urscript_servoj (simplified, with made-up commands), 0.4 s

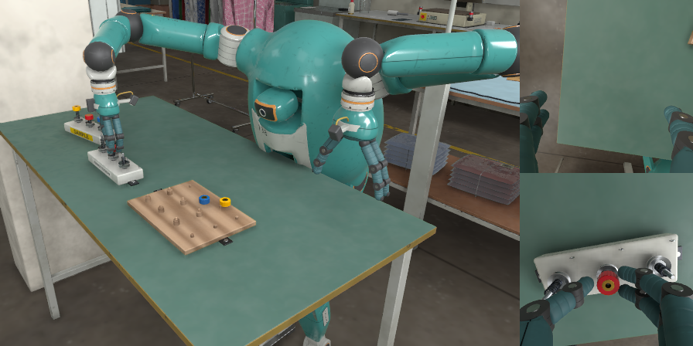R joints 102 78 -79 104 99 -83 -27, 496 -274 69, 0 1 -100, 25 97 0, 27, tips 0 -23 146, 12 21 147, -12 21 146. L joints 86 110 -56 128 -70 87 -48, 352 361 139, 0 0 -100, 0 -100 0, 126, tips 0 75 145, 12 -74 147, -12 -74 147. Torso joints 428. Camera 1068 763 531, -67 -60 -43, -67 74 2
right: servoj([1.7838, 1.3587, -1.3808, 1.8110, 1.7217, -1.4474, -0.4700])
right: rq_move(201)
right: set_thumb([0.000, -0.023, 0.146])
right: set_index([0.012, 0.021, 0.147])
right: set_middle([-0.012, 0.021, 0.146])
left: servoj([1.5051, 1.9285, -0.9752, 2.2414, -1.2256, 1.5141, -0.8305])
left: rq_move(0)
left: set_thumb([0.000, 0.075, 0.145])
left: set_index([0.012, -0.074, 0.147])
left: set_middle([-0.012, -0.074, 0.147])
set_torso([0.428])

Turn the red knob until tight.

right: servoj([1.7624, 1.3503, -1.3530, 1.8050, 1.7099, -1.4592, -1.3716])
right: set_index([0.012, 0.020, 0.147])
left: servoj([1.5035, 1.9265, -0.9768, 2.2409, -1.2275, 1.5132, -0.8299])
